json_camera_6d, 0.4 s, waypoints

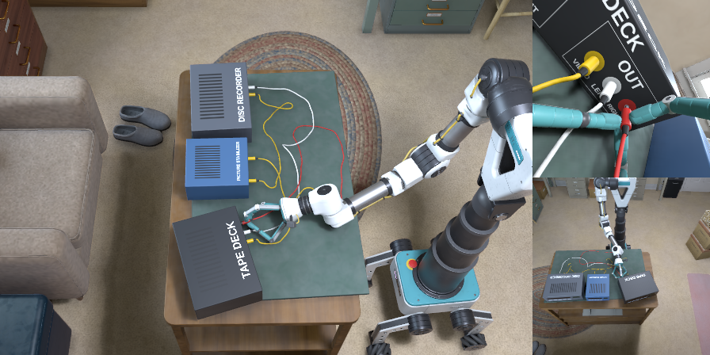R -83 149 1929, -94 28 17, -29 -96 1, 6, tips 0 -6 165, 14 8 166, -6 3 166. Base. Camera 1785, 2 -50 -86
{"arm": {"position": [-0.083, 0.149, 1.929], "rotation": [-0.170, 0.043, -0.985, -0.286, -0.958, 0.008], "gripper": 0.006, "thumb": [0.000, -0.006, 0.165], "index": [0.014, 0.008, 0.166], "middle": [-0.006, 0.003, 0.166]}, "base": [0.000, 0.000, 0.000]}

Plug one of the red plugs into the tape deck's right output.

{"arm": {"position": [-0.085, 0.152, 1.932], "rotation": [-0.175, 0.043, -0.984, -0.286, -0.958, 0.008], "gripper": 0.000, "thumb": [0.000, -0.003, 0.164], "index": [0.008, 0.004, 0.164], "middle": [-0.001, 0.000, 0.164]}, "base": [0.000, 0.000, 0.000]}
